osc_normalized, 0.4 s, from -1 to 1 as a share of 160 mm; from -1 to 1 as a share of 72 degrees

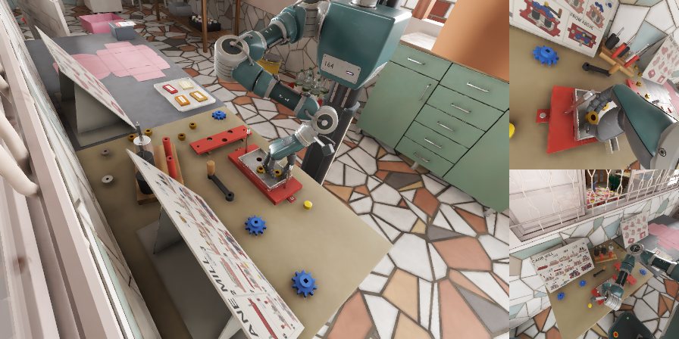R 407 50 37, 1 0 -100, 77 -64 1, 21, tips 15 27 125, 25 60 126, 6 65 126, -10 43 56, -22 42 50. Base. Camera 905 317 592, -58 -41 -71, -67 74 11

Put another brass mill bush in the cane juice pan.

[-0.002, 0.001, 0.051, 0.000, 0.000, 0.000, 0.28, -0.001, -0.042, 0.001, -0.006, 0.066, 0.000, 0.000, 0.032, 0.001, 0.001, -0.008, 0.025, -0.004, -0.001, 0.016, 0.000, 0.000, 0.000]
